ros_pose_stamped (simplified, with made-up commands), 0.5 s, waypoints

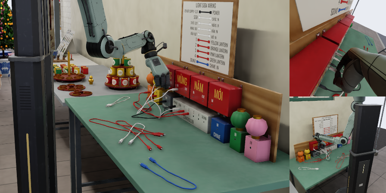R 437 325 128, 15 24 -96, 36 -92 -17, 0, tips 22 45 129, 25 64 131, 8 54 75, -13 51 67. Base. Camera 313 -1598 546, 1 97 -23, 100 -1 2
pose: {position: {x: 0.4370, y: 0.3255, z: 0.1275}, orientation: {x: -0.974, y: -0.175, z: -0.097, w: 0.106}}
gripper: {position: 0.0000}
thumb: {thumb_x: 0.0216, thumb_y: 0.0449, thumb_z: 0.1295}
index: {index_x: 0.0250, index_y: 0.0635, index_z: 0.1310}
middle: {middle_x: 0.0083, middle_y: 0.0542, middle_z: 0.0754}
ring: {ring_x: -0.0135, ring_y: 0.0514, ring_z: 0.0673}
base: {forward: 0.0000, left: 0.0000, turn_left: 0.000}

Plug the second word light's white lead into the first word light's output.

pose: {position: {x: 0.4361, y: 0.3258, z: 0.1274}, orientation: {x: -0.974, y: -0.175, z: -0.097, w: 0.106}}
gripper: {position: 0.0066}
thumb: {thumb_x: 0.0223, thumb_y: 0.0359, thumb_z: 0.1297}
index: {index_x: 0.0235, index_y: 0.0760, index_z: 0.1301}
middle: {middle_x: 0.0083, middle_y: 0.0522, middle_z: 0.0878}
ring: {ring_x: -0.0135, ring_y: 0.0481, ring_z: 0.0790}
base: {forward: -0.0002, left: 0.0000, turn_left: 0.000}
